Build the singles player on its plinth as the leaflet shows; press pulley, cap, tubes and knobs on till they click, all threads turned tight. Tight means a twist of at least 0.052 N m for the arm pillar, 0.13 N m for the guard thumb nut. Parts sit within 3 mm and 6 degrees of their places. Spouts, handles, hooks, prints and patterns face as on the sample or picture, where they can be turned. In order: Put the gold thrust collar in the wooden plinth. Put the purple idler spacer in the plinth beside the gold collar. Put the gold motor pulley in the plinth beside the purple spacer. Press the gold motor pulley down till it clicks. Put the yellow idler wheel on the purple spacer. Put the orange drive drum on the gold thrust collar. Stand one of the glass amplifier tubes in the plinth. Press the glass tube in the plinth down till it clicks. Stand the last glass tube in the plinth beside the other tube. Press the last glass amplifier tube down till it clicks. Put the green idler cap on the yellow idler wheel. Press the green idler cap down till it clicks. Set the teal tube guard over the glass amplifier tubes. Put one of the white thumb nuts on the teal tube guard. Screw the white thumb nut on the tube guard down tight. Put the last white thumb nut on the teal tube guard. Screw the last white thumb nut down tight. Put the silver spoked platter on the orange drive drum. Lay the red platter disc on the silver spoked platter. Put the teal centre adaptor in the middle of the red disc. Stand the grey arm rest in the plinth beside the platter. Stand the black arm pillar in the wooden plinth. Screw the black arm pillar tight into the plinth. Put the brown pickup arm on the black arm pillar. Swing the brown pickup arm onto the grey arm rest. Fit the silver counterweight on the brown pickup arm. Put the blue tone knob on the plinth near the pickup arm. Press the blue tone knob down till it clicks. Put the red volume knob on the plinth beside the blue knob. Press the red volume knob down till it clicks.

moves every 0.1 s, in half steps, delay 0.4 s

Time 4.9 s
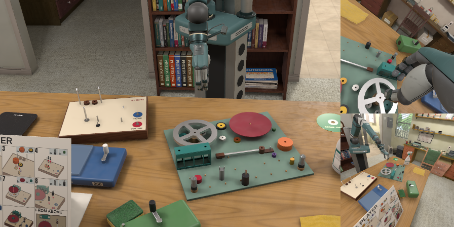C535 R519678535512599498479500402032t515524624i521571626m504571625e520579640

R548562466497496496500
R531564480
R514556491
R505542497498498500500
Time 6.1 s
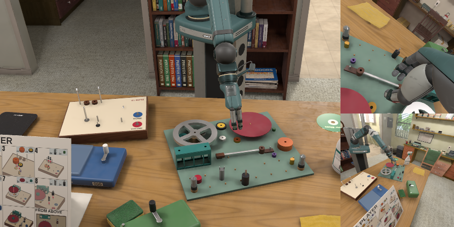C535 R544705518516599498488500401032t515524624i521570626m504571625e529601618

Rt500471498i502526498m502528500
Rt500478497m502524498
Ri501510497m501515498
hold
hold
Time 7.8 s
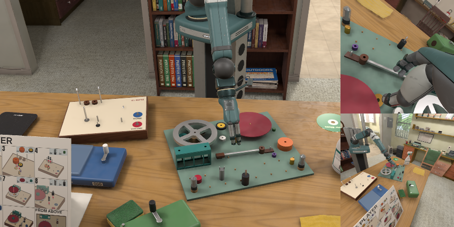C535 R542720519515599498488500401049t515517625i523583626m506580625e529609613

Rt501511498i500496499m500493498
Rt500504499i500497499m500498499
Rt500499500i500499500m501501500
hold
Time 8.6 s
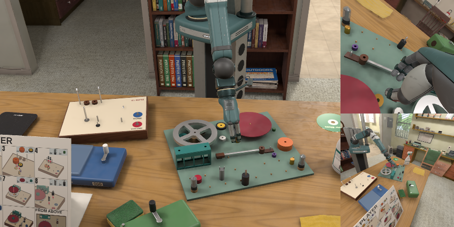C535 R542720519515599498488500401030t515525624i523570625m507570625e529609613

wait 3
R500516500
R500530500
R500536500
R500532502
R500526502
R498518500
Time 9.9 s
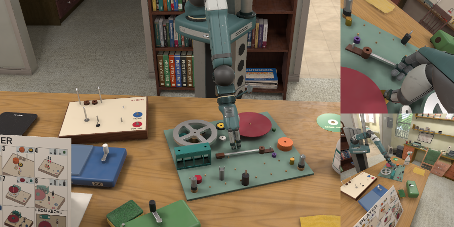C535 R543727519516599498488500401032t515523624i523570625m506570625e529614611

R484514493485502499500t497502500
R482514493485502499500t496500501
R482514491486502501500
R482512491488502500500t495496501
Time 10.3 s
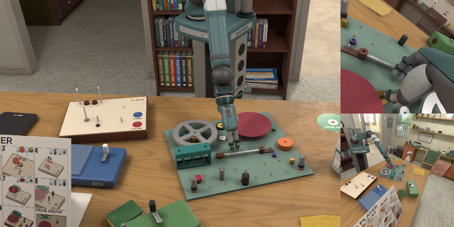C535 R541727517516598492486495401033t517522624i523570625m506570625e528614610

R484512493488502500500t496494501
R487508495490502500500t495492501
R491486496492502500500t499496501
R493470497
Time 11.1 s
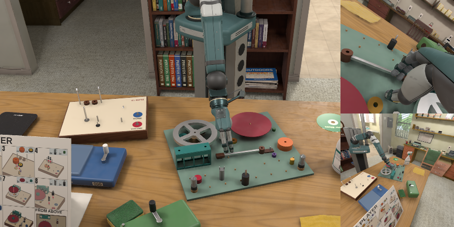C535 R536726513517595475483478404033t513522625i523570625m506570625e526614610

R500482500
hold
hold
hold
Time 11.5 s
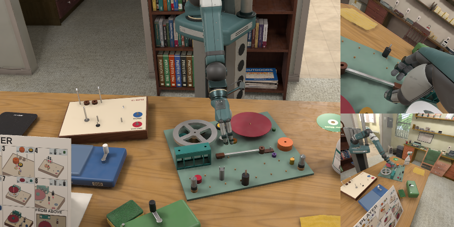C535 R535718513516595475483478404032t515523624i523570625m506570625e526609613

R509516514504498501500
R520534527510496500500
R524546528510496500500
R519550523508496500500
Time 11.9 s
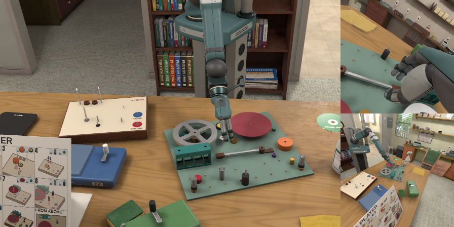C535 R535715513516595475483478404032t515523624i523570625m506570625e526607614

R511542514
R503530504
R492516491500502500500
R484514481t500498501
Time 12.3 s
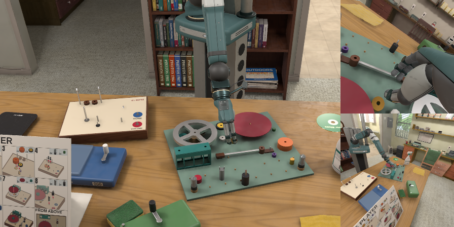C535 R539723518517597481485483402032t515523624i523570625m506570625e527609613

R481514475500504500500t499496501
R481514477t497496501
R487514486500502500500t496496501
Rt496495501
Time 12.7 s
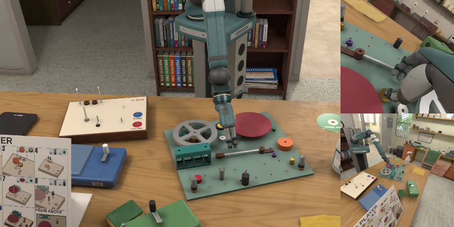C535 R539727518517597482485484402029t517526623i523570625m506570625e528612611

Rt495495501
Rt495494502
R498512500t495493502
R498502502
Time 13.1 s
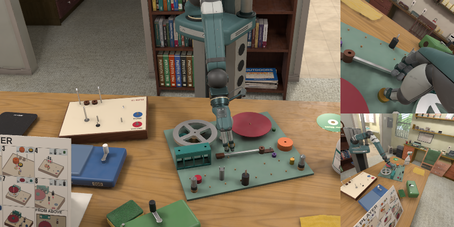C535 R536727514516597482483485403029t517526624i523570625m506570625e526615610

R498490502t495492501
R500474500t496493500
R500462500t499498500
R500464500t502503499
R500472500t503504499
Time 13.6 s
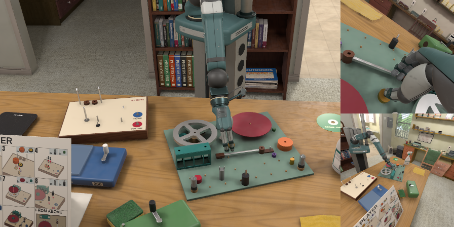C535 R536726514516597482483485403030t515525625i523570625m506570625e526614610

R500484500
hold
Rt501501500
hold
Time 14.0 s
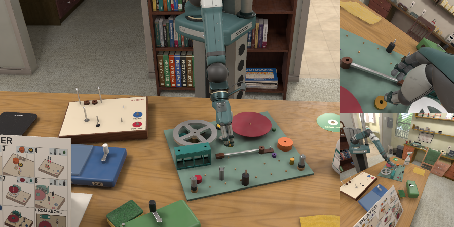C535 R536720514516597482484485403036t512520625i523570625m506570625e526610612

Ri500501500
Rt500496501i500506501m500496498
Rt500486502i498517502m499483486
Rt500475501i496526501m499474467
Rt500472498i494524498m500480462
Rt500477497i494519496m501491469
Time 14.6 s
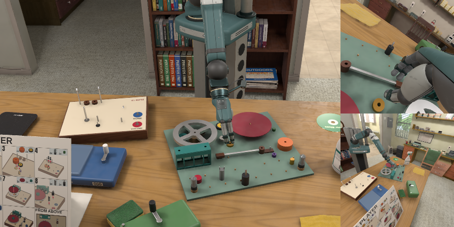C535 R536718514516597482484485403032t515523624i523570625m506570625e526608613

Rm501498481
hold
Rm500500495
hold
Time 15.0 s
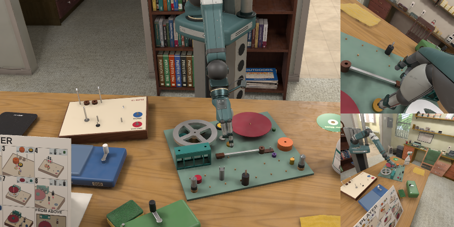C535 R536718514516597482484485403055t515501626i520596627m505545594e526608613

Rt500511502i499495502
R501504504503496504500t500516501i499489502
R504510507508490509500t500515498i499489501
R506516511511486514500t500511494i500488497
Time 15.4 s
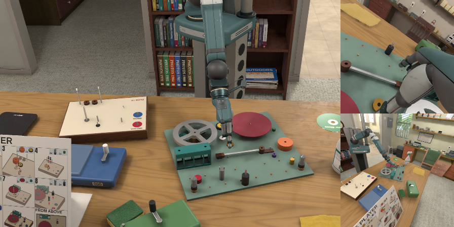C535 R536718514516597482484485403072t515488623i516606624m506544575e526608613

R507520513513482516500t500511487i500490492
R507520513515480515500t501510485i501486483
R507520513515482515500t501511488i501489485
R506516509511486512500t500505494i501490491
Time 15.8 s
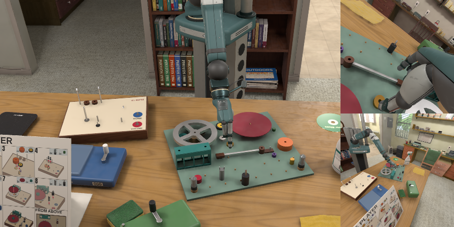C535 R537720515513598486489488401050t515504623i515594626m506544575e526609613

R504510507507490507500i500497497
R501504504t500502499
R500500502500498502500t501505499i501497499m500500499
R500500500t501503500i500498500
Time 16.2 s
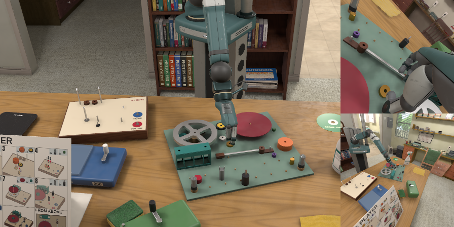C535 R538724518502600498503498400028t516517608i516577609m506544575e528611612

Rt501504499i501495499m500500498
Rt500500501i500499500m500500501
Rt500503499i501495499m500500499
Rt500499500i500501501m500500501
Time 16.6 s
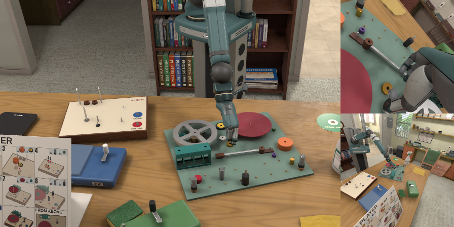C535 R538725519500600500507500400022t517521606i517573607m506544574e528612611

hold
Ri499503501
hold
hold
hold
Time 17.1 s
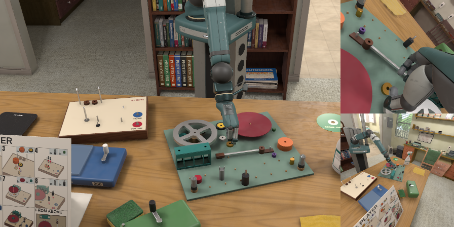C535 R538725519500600500507500400020t517523606i517571608m506544574e528612611

hold
R497500507
R494500511
R496498509
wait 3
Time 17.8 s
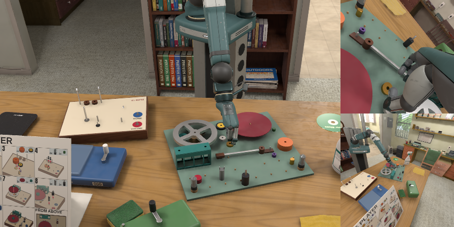C535 R538725519500600500507500400021t517522606i517572608m506544574e528611611

R500516500
R500530500
R500532500
R500530502
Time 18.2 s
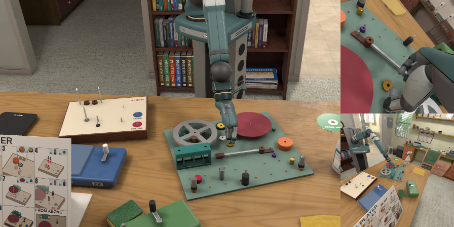C535 R537725521500600500507500400021t517522606i517572608m506544574e528610612

R500524500
R500520500
hold
R498504500
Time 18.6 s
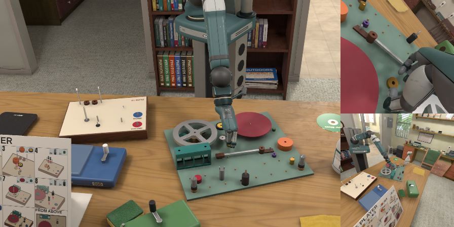C535 R537731521500600500507500400021t517522606i517572608m506544574e528614610

Rt500505500i500495500
hold
R500502502
Ri500495500
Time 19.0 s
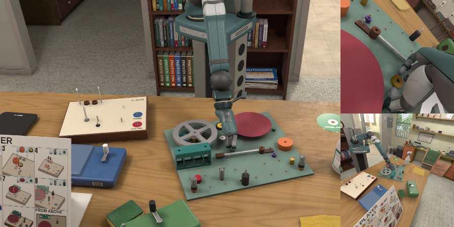C535 R537734521500600500507500400021t517522606i517572608m506544574e528617609

hold
Rt501502500i501496500
Rt501501500i500500501
Ri500499500m500500499
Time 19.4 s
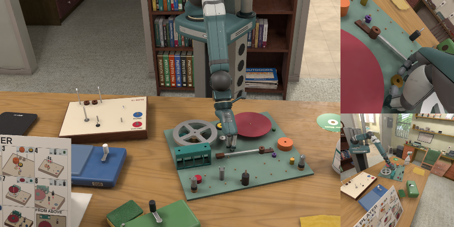C535 R537734521500600500507500400014t517526606i517568607m506544574e528617609

Rt500502499i500497499m500500497
hold
Rt500504499i501495499m500500497
Rm500500497
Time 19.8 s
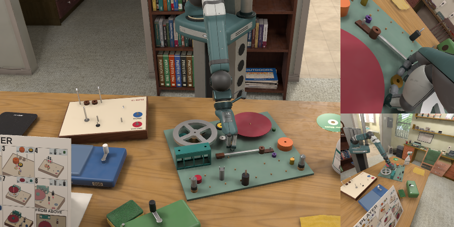C535 R537734521500600500507500400012t518527606i518565607m506544574e528617609

Rm500500497
Rm500500497
Rm500500497
R498498500
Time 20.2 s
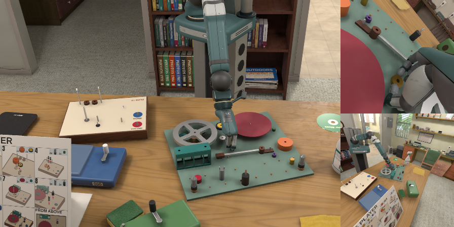C535 R538734521500600500507500400011t518528606i518565607m506544571e528617609

R498480500m500500497
R494458501500502500500
R483442506500504500500
R466440511500506500500t499503499m500501498
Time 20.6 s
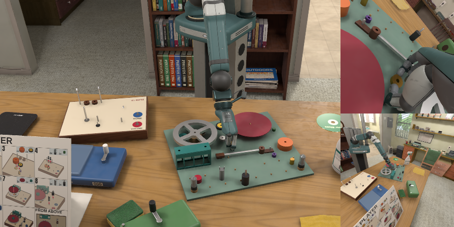C535 R537734521500600500507500400011t518529606i518564608m506544567e528617609

R440450516500510500500
R417464523502514500500
R403476526502518500500
R398482529500518500500
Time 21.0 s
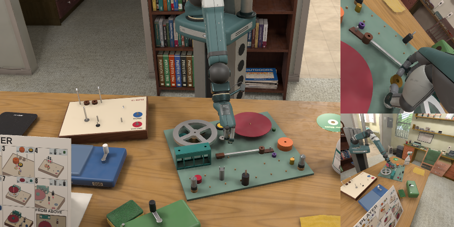C535 R535725521500600500505500400011t518529606i518564608m506544564e527611612

R394484530500518500500
R394484530500518500500
R394484530500518500500
R394484530500518500500
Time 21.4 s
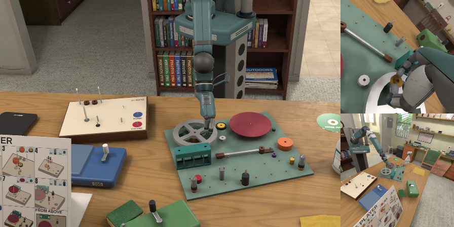C535 R514717527500600500492500400011t517529606i518565608m506545563e517601617

R394484530502520500500i501494497
R394484530500520500500
R394482530500518502500
R394484530500518502500
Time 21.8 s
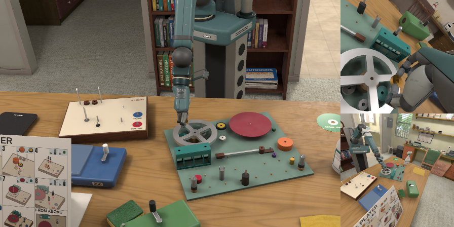C535 R492714533500600500478500402011t517529606i518565608m506545563e508597622

R394484530500520500500t500501499i501496498
R394484530500520500500m500500501
R394482532500518500500t499500499m500499502
R394482532500518500500t499500500i500496498m500499503
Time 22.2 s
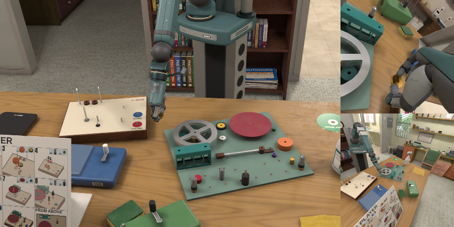C535 R473711539500600500466500406011t517529607i518564608m506545563e501596625

R392482532500518500500
R394484532500518500500t500501499m500500502
R394484532500518502500t500502499
R394484532500516502500i501496498
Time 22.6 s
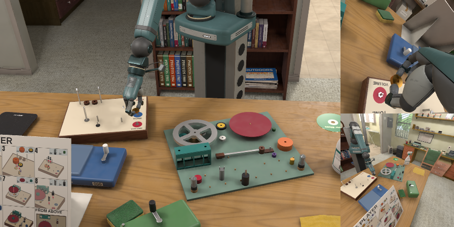C535 R450707545500600500452500412011t517528606i518564608m506544564e493595629

R394486532500516500500m500500499
R396486531500516500500
R406498529500514500500i501495498
R419512524500512502500m500501499
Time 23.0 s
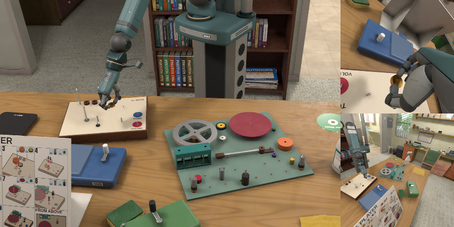C535 R428703551500600500441500419011t517528606i518564608m506544567e484597633

R448528517500508500500i500496498
R477534507t499500499i500497498m500500501
R495522503
R498506502498500502500m500499502
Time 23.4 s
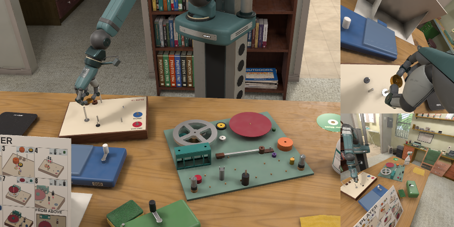C535 R407702557501600501432501427011t517528607i518564608m506544566e475601635

Rt500501500
R500500500
hold
R502498498
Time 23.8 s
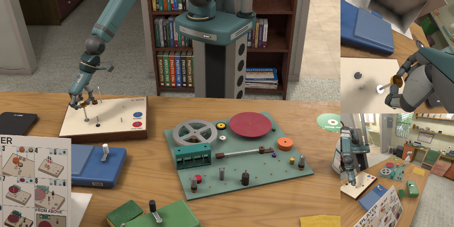C535 R402708558500600500430501428012t517528606i518564607m506544566e471607635

R502496498
hold
hold
R500506500
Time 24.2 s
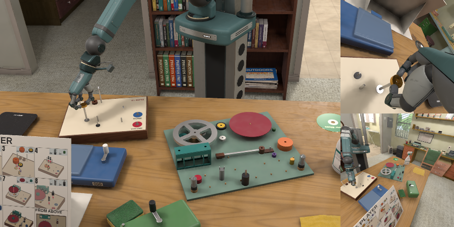C535 R402708558500600500430500428011t517528607i518564607m506544567e471607635

R500516500
R500528500
R500536500
R500542500
R500546500
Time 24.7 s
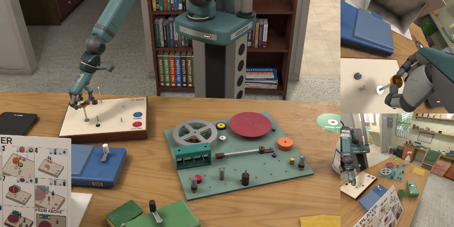C535 R403708558500600500430500428011t517528607i518564607m506544567e471607635

R500546500
R502542500m500500501
R500522500t499502499i501496499
Rm500500499
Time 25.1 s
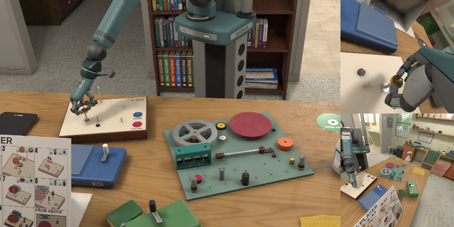C535 R402715558500600500430500428011t517528607i518564607m506544567e470611633

Rt499503498i501495498
Rm500501498
Rt500502499i501496498
Rt500501500i500499500m501500500
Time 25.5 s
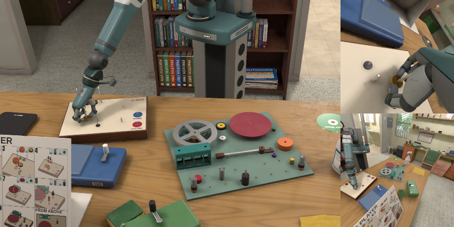C535 R402723558500600500430500428011t517528607i518564607m506544567e468616631

Rt500498500i500501500m500499501
Rt500496501i500503500
Rt500495501i500504500
Rt500498500
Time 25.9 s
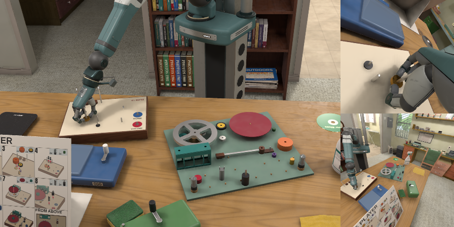C535 R402723558500600500430500428011t517529606i518564608m506545565e468616631

hold
hold
R498496502
R498476502
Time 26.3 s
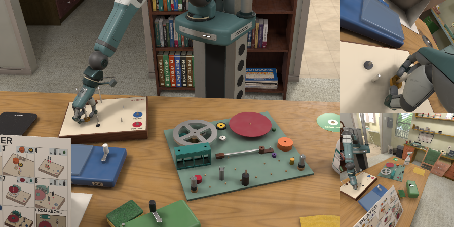C535 R403723558500600500430500428015t517525607i518567608m506544566e468616631

R498452502
R498432502
R497424507
R491428524500502502500m500500501
R482440544500506500500t500501499i499499499m500500508
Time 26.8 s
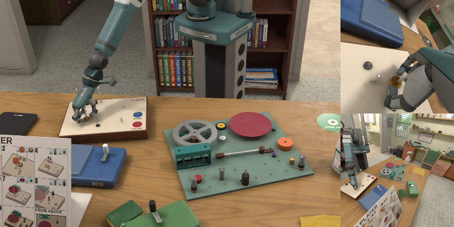C535 R403722558500600500430500428017t517525607i518569608m506544567e468615632

R475460570498512500500t500504498i500496498m500500507
R470478594496514503500t500502500i499499500m500500506
R464488607497516505500t501505499i501495499m501500500
R463492608498518502500t501509497i502492497m500500497
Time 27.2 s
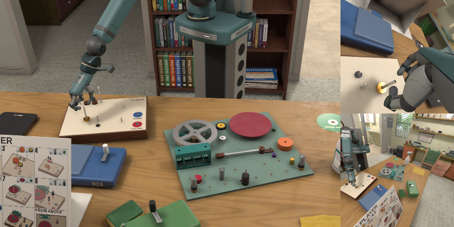C535 R402705561499600499429499429017t517525607i518569608m506543567e472603637

R463496608498518502500t500499500i500500501m500500501
R463496609499518504500t500497501i499504501
R463496611499520504500m500500502
R463496611499520504500
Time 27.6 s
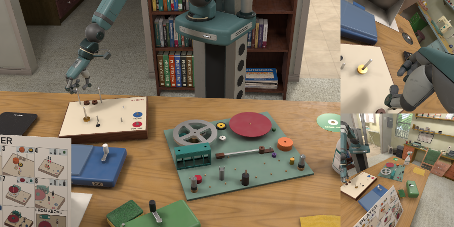C535 R396701578497600498423496436012t517527606i517566607m506543574e471596645

R461496610499520504500
R463494609499520504500
R463494609499520504500
R463496611499520504500
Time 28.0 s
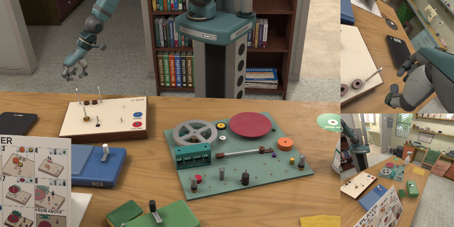C535 R388700601494600496415493448012t518528606i517566607m506543574e470591655

R463496611499522504500
R463494611499522504500
R463496611499520504500
R465496609501520504500
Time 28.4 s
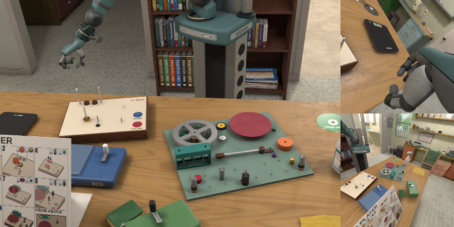C535 R379699627490599496408489463013t518527606i517567607m506543574e468587667

R464496607501520504500
R467496600501518504500
R475498578501514504500
R482498555501510504500
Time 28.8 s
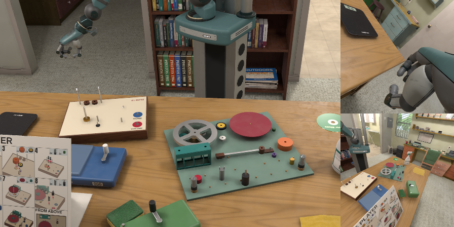C535 R372698647487599496404486477013t518527606i517567607m506543574e466587674

R492498530
hold
hold
hold
